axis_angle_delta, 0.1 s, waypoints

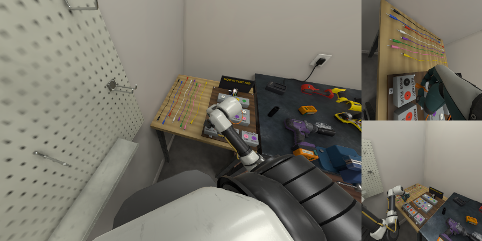R 367 -362 109, -10 -31 -95, 98 11 -14, 0, tips 18 36 106, 19 56 107, 6 45 63, -10 43 56, -22 42 51. Base. Head -22 53. Camera 61 -32 666, 55 -22 -81, -37 -93 0

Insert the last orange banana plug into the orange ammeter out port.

position: -2.8 -4.3 0.0; rotation: -0.84 -0.13 -0.52 13.5; thumb: 0.1 1.5 -0.9; index: 0.2 -1.2 -0.7; middle: 0.0 0.0 0.0; ring: 0.0 0.0 0.0; little: 0.1 -0.1 0.0
base: 0.0 0.0 0.0
head: 0.2 -0.6
